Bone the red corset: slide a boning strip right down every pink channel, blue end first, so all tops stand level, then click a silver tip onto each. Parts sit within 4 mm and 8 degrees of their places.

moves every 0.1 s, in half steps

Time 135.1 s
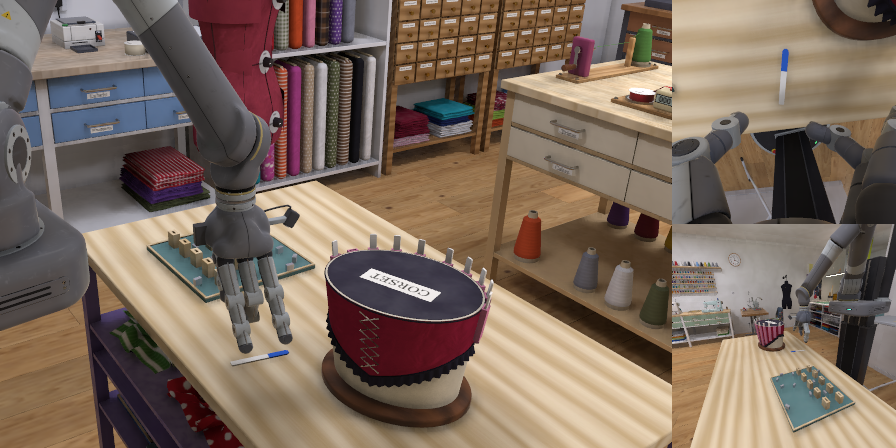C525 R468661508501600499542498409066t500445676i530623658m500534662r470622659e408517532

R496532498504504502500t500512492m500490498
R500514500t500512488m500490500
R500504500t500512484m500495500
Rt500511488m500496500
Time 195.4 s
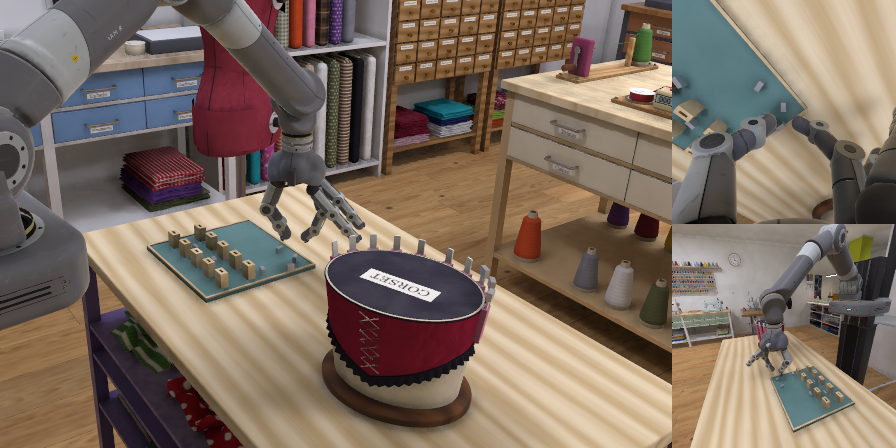C525 R487667595501600499599499488018t500478676i530624657m500520678r470623659e437536536

hold
hold
R500500500
R500500500
hold
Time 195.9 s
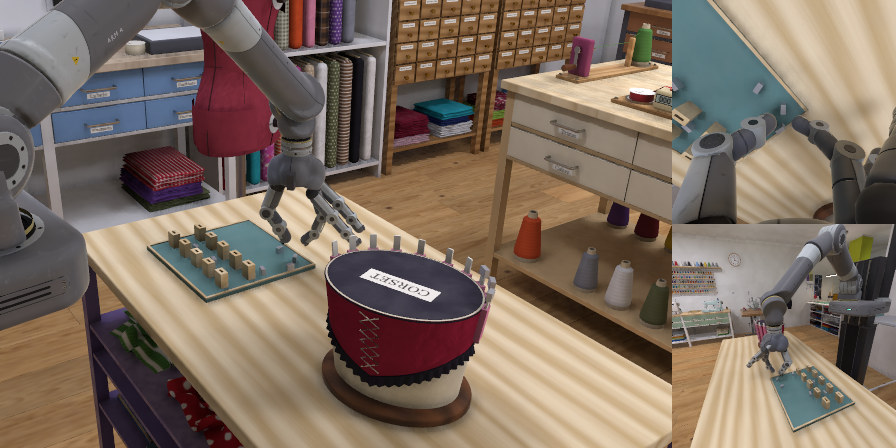C525 R487668595501600500599499488018t500478676i530624657m500520678r470623659e437537536

hold
hold
R499498501
hold
R500500500
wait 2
R500508497500502500500
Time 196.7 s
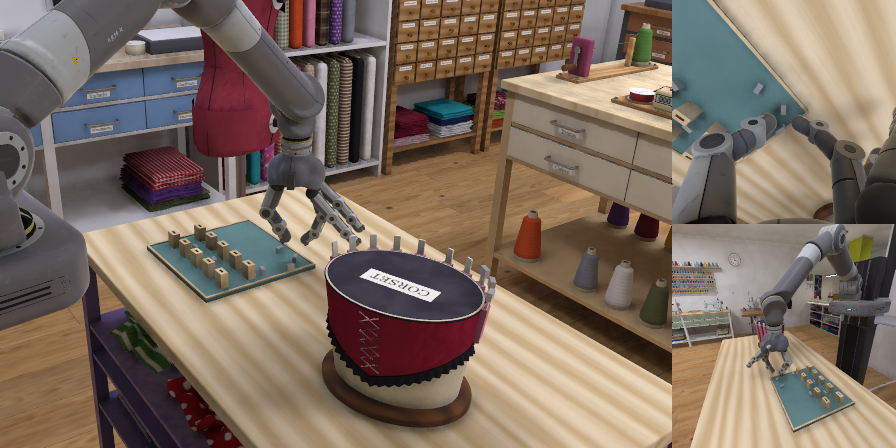C525 R487668595501600500599499488018t500478676i530624657m500520678r470623659e437537536

R500520497
R501532499
R501536499
R500532500
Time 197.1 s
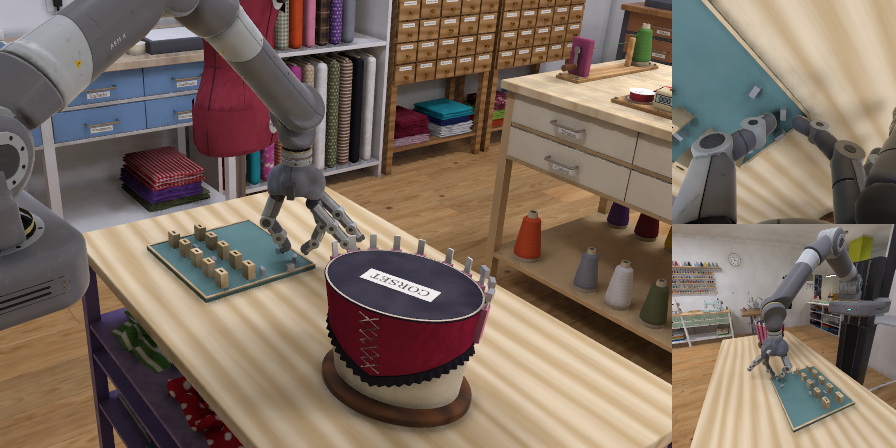C525 R487674595501600500599499487018t500478676i530624657m500520678r470623659e438541538

R500524500
R500516500
R499514499
hold
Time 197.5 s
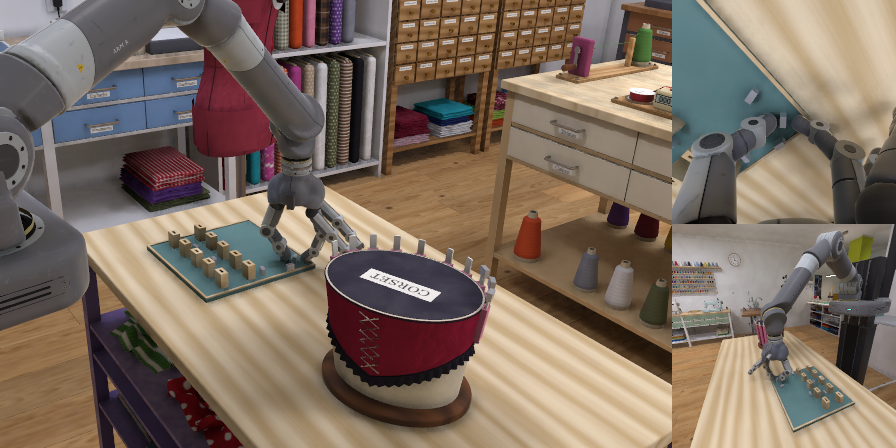C525 R487678595501600500599499487018t500479676i530624657m500520678r470623659e439543538

hold
Rt500504501m500494500r500502498
hold
hold
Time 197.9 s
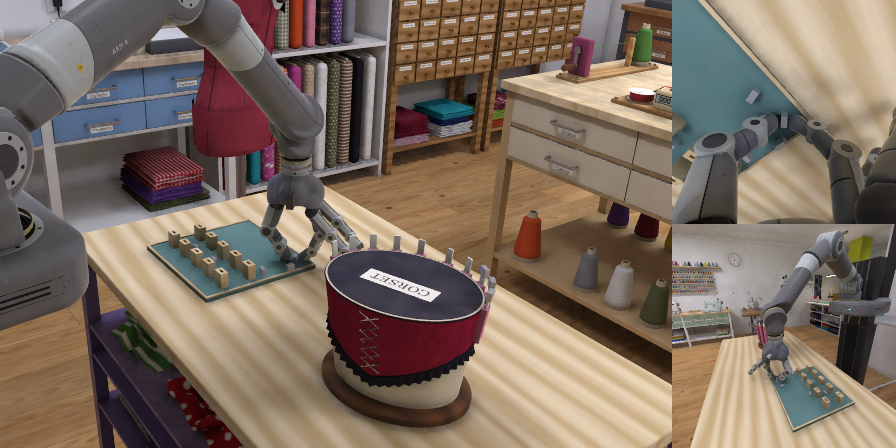C525 R487678595500600500599500487012t500481676i530624657m500516678r470622659e439543538

Rt500505500m500494500
Rt500506500m500494500
Rm500494500
R504508499t500502499m500498499
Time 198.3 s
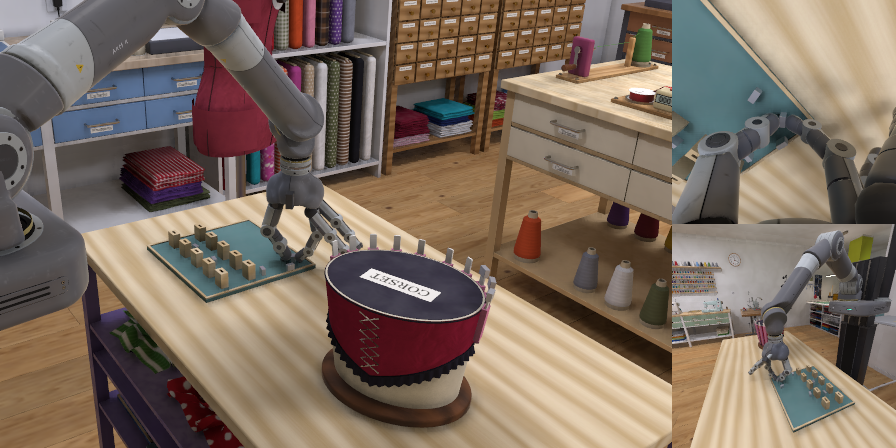C525 R487677595500600500599500487006t500482677i530624657m500511679r470622659e439543538

Rt500508496i500498502m500490495r500501499
Rt500514493i500493506m500480490r500497502
Rt500520491i500493506m500475487r500494505
R504500499i500492506r500493506
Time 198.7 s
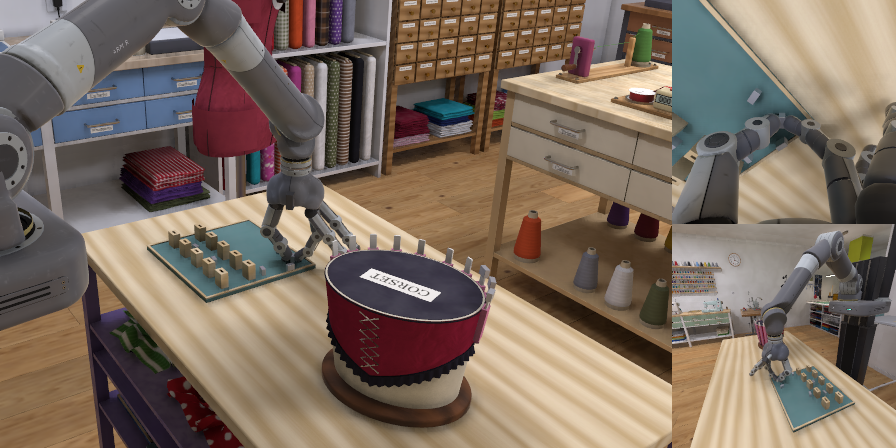C525 R487678595500600500599500487002t500483675i530619662m500509677r470616664e439543538

R504488499t500517493i500492506r500494504
R501464499i500492506r500495503
R500438497i500492505r500495503
R513428482500496500500i500492505r500493504
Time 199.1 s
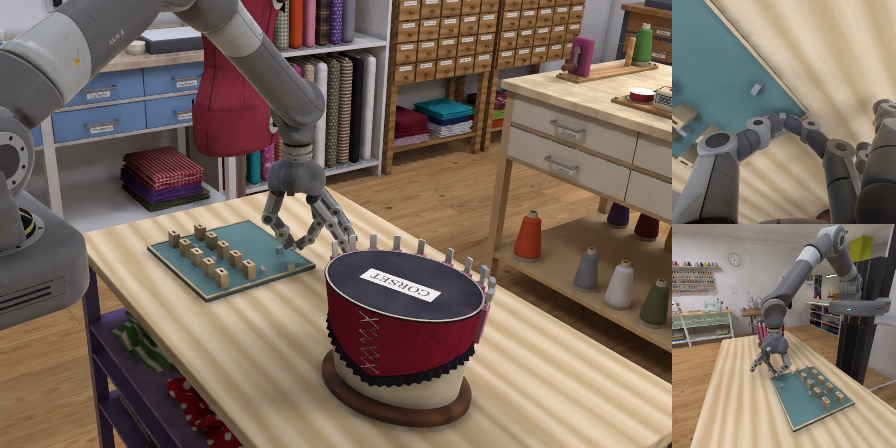C525 R488668594501600500599499487002t500484675i530608669m500509678r470608670e438538537

R535434459499490501500i500492505r500492504
R552442441500486503500i500492505r500493504
R556448434500482503500i500493504r500494503
R556450431500480503500i500496502r500494503
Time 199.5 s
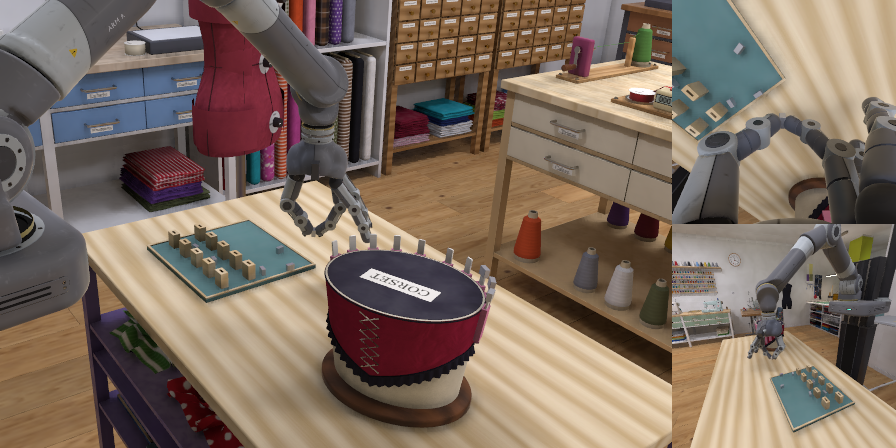C525 R498656581500600501600500499002t500484675i530599675m500509678r470599674e442527527

R559452431500482503500
R560454430500484503500
R558454430497484503500i500498500r500498501
R558454430499484501500
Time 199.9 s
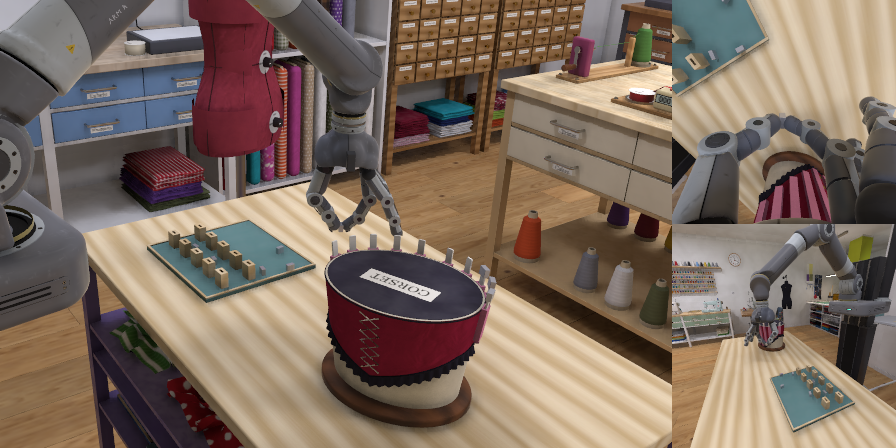C525 R511645566498600500599502512002t500484675i530597675m500509678r470596676e448520516

R559454431500484503500i500497501
R559454431500484503500
R559454431499484501500
R559454431499484501500
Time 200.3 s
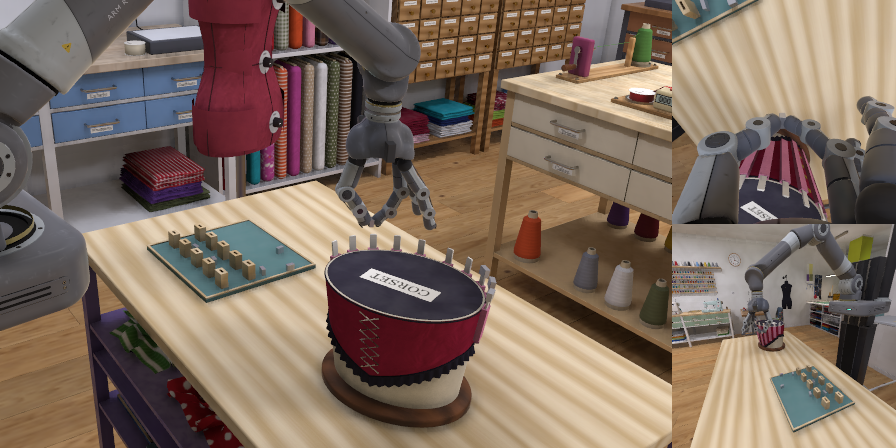C525 R524635550497600500597503525002t500484675i530595676m500509678r470595676e453516506

R559456428499484501500
R559458428498484504500
R560460430498482504500
R562466429499482501500
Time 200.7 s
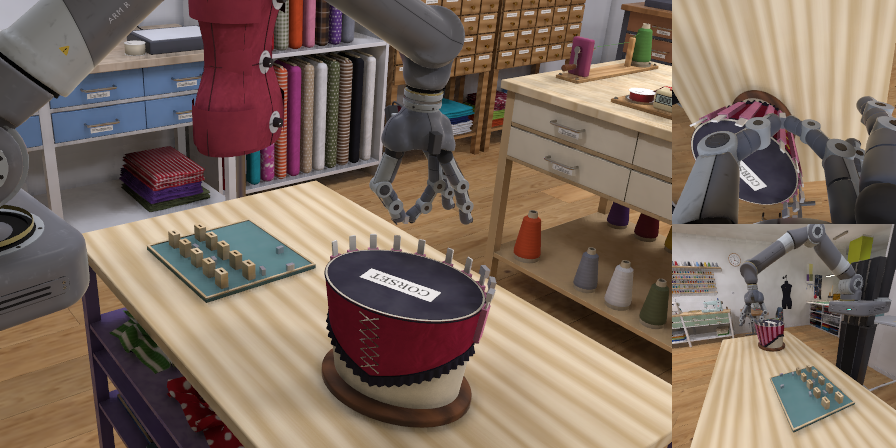C525 R537626534495600499593505538002t500484675i530595676m500509678r470595676e459515497

R563472424499484501500
R563478424499486501500
R565488423499486501500
R562498426499486501500
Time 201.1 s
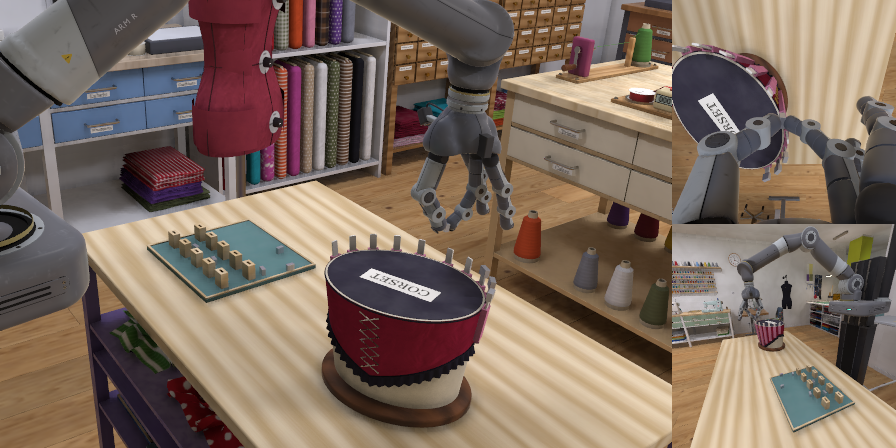C525 R551622517494600498587506548002t500484675i530595676m500509678r470595676e466518490

R556508431499484501500
R540516449499486501500
R521520472
R507516490
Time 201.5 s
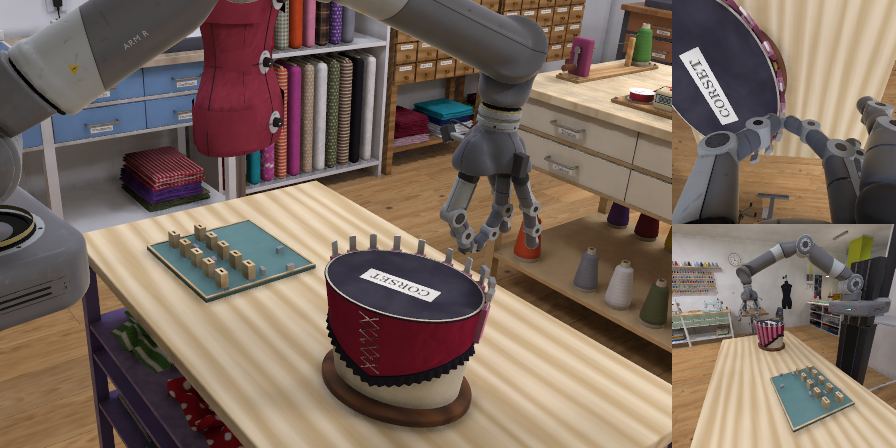C525 R558625508493600497583508555002t500484675i530595676m500509678r470595676e472524485

R501508499500498497500
R500502500
R500498500500500500500
R500500500
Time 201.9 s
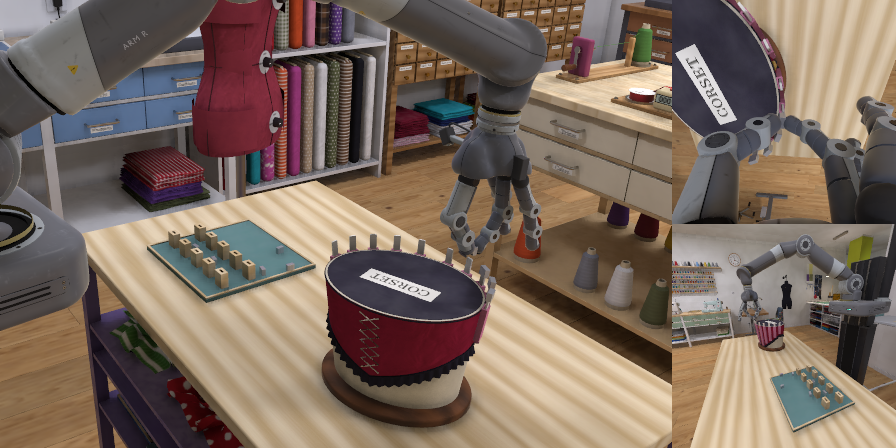C525 R558626508494600497583507555002t500484675i530595676m500509678r470595676e473525485

hold
hold
hold
R499502501502500496500
R499508501502500493500
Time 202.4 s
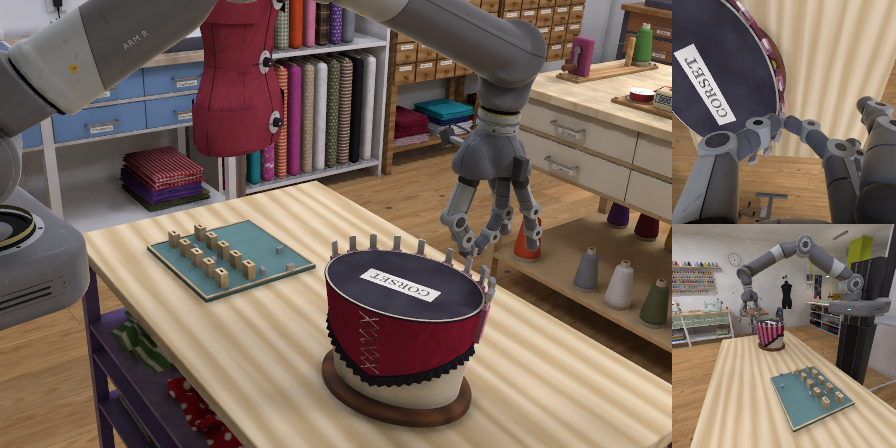C525 R558626508495600498583506555002t500484675i530595676m500509678r470595676e472524485

R497508500503500494500
R497510500502500496500
R500510500
R500510500
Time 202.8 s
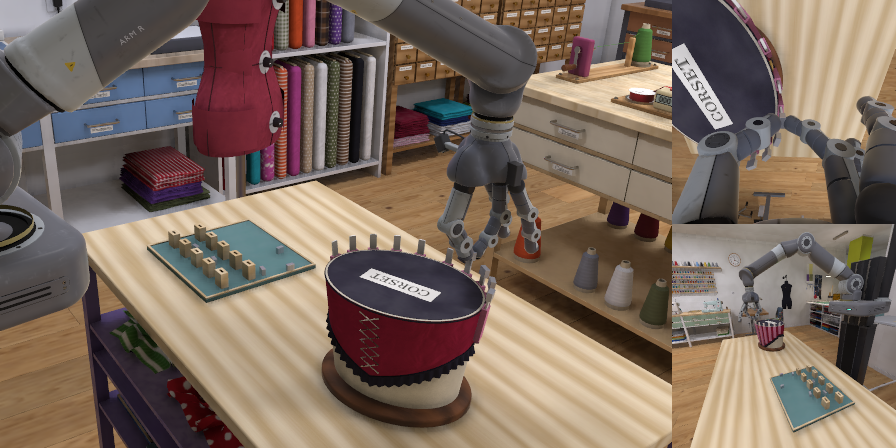C525 R558628508498600498583503555002t500484675i530595676m500509678r470595676e471522485

R499510499
R499512499
R499514499
R497516500
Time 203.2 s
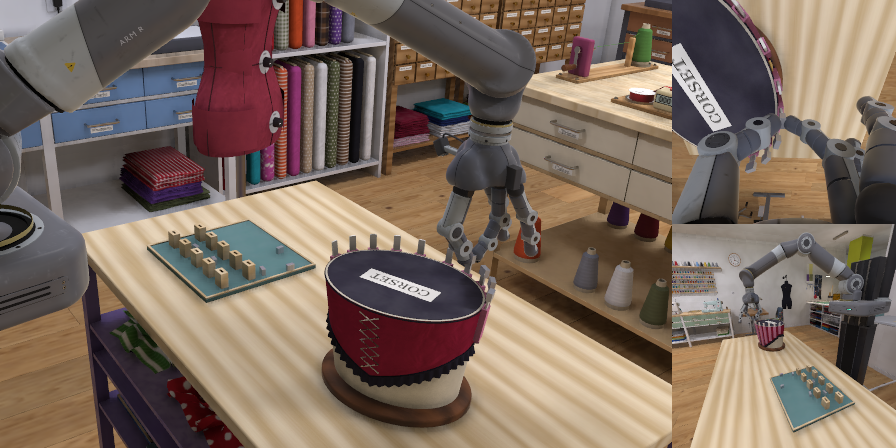C525 R558630508498600499583502555002t500485675i530595676m500510678r470595676e471523485

R497516500
R499516499
Rm500475487r500499500
R499512499
